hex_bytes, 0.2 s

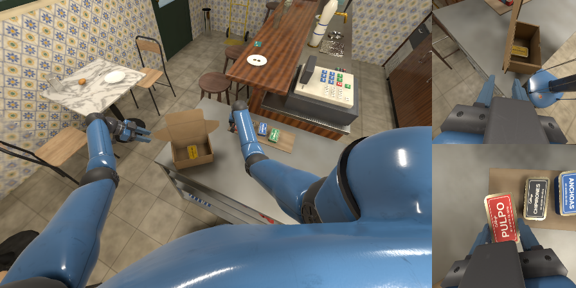R 129 759 643, 6 95 31, 98 0 -20, 57. L -355 664 484, 69 71 16, 24 -1 -97, 40. Base. Head -17 57. Camera 834, 0 83 55, 100 0 0

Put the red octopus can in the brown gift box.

6437B06AE8738046BD84F800800800800800800939800800800800800
